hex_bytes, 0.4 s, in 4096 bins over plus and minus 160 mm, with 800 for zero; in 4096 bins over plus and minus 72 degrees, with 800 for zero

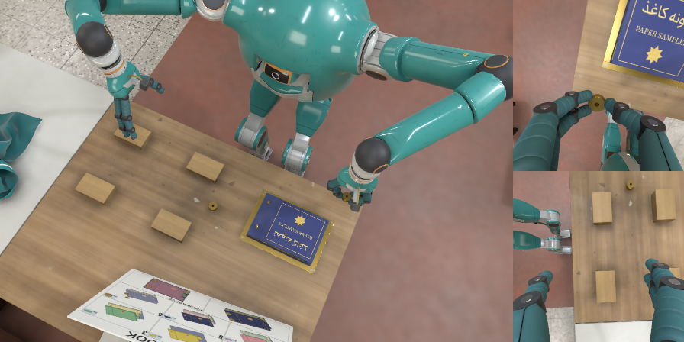R -237 973 606, 29 94 -15, -42 -1 -91, 126, tips 0 -75 145, 12 74 147, -12 74 147. L 278 1036 408, 0 100 1, -97 0 24, 16, tips 0 16 144, 12 -16 146, -12 -17 146. Base. Camera 1127, 4 91 41, 100 -5 0

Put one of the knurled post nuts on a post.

8008008008008008000008008008008008008008008008007FF7FE7D1800800800FED8008008008008008008008008008047FC800
